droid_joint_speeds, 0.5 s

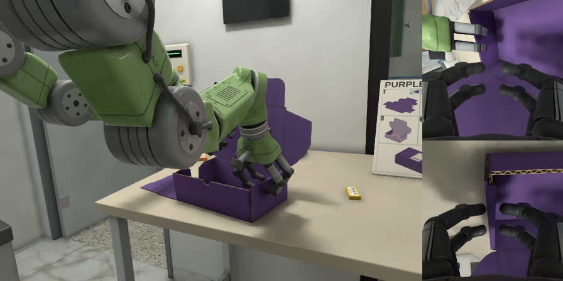R joints -12 -31 55 76 27 -96 -46, 477 -120 59, 33 4 -94, 3 100 5, 18, tips 18 -16 131, 18 17 130, -18 17 131, -18 -18 131. L joints 1 -7 45 62 88 -117 -56, 509 13 142, 4 -76 -65, 21 65 -74, 20, tips 18 18 130, 18 -18 131, -18 -18 131, -18 18 130. Torso joints 779. Base. Camera -179 -495 352, 76 61 -22, 62 -78 -6

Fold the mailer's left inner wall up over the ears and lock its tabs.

[-0.25, 0.63, 0.08, -0.73, 0.28, -0.55, 0.51, 0.91, 0.000, -0.007, 0.000, 0.000, -0.015, 0.000, 0.000, -0.016, 0.000, 0.000, 0.015, 0.000, 0.29, -0.16, 0.29, 0.03, -0.13, -0.59, 0.29, 0.84, 0.000, 0.000, 0.000, 0.000, 0.000, 0.000, 0.000, 0.000, 0.000, 0.000, 0.000, 0.000, 0.000, 0.000, 0.000, 0.000]
